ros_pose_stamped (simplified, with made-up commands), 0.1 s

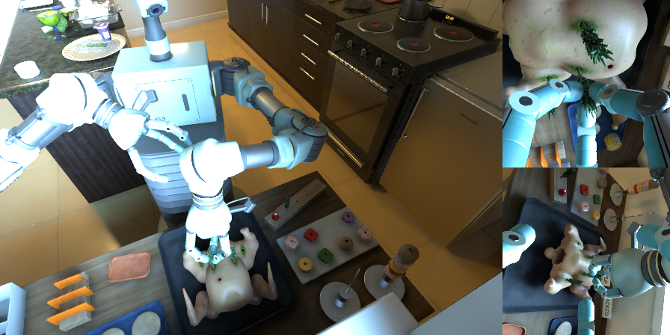R 397 41 281, 28 74 -62, 89 3 45, 100, tips 0 -58 147, 50 29 147, -50 29 147. L 583 92 139, 29 -11 -95, 70 71 13, 8, tips 0 12 146, 10 -6 146, -11 -6 146. Base. Camera 883 160 739, -67 7 -74, 15 99 -4
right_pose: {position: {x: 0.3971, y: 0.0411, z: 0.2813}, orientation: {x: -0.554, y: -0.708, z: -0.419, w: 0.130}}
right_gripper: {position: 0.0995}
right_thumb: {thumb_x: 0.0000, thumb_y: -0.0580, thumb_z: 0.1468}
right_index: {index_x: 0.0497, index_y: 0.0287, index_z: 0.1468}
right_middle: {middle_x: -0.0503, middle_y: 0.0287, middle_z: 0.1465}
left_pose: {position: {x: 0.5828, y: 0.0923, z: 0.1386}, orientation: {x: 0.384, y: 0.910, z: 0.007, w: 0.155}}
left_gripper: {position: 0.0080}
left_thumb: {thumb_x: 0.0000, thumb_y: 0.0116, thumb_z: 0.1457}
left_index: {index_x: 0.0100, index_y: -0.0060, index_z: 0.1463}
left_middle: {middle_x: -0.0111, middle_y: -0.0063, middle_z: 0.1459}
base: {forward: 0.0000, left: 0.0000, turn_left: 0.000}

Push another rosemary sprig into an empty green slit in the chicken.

right_pose: {position: {x: 0.3971, y: 0.0414, z: 0.2812}, orientation: {x: -0.555, y: -0.708, z: -0.418, w: 0.129}}
right_gripper: {position: 0.1003}
right_thumb: {thumb_x: 0.0000, thumb_y: -0.0586, thumb_z: 0.1466}
right_index: {index_x: 0.0500, index_y: 0.0288, index_z: 0.1468}
right_middle: {middle_x: -0.0507, middle_y: 0.0288, middle_z: 0.1465}
left_pose: {position: {x: 0.5851, y: 0.0905, z: 0.1272}, orientation: {x: 0.384, y: 0.911, z: 0.008, w: 0.149}}
left_gripper: {position: 0.0000}
left_thumb: {thumb_x: 0.0000, thumb_y: 0.0039, thumb_z: 0.1426}
left_index: {index_x: -0.0010, index_y: 0.0005, index_z: 0.1399}
left_middle: {middle_x: -0.0016, middle_y: -0.0002, middle_z: 0.1407}
base: {forward: 0.0000, left: 0.0001, turn_left: 0.000}
